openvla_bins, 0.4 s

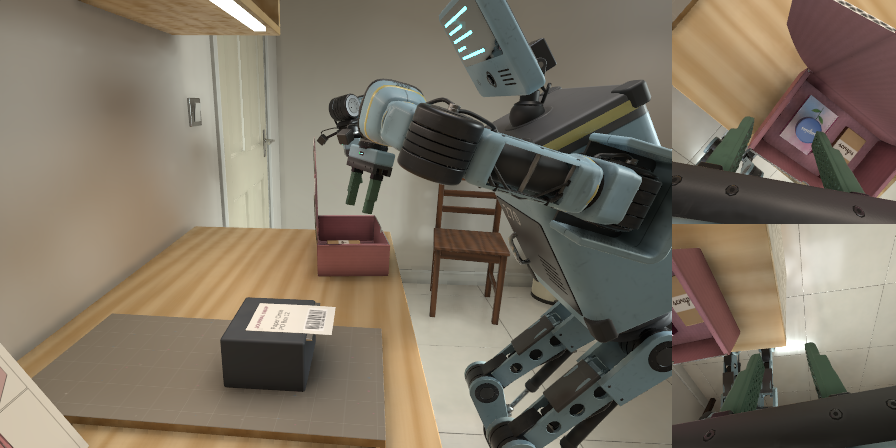R 66 -136 1223, 20 95 22, -3 -22 97, 46. L 51 -44 889, -22 95 20, -45 -29 85, 64. Base. Camera 1228, 1 -96 -29

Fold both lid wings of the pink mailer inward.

98 102 97 101 82 136 122 98 94 106 143 184 143 149 128 128 128
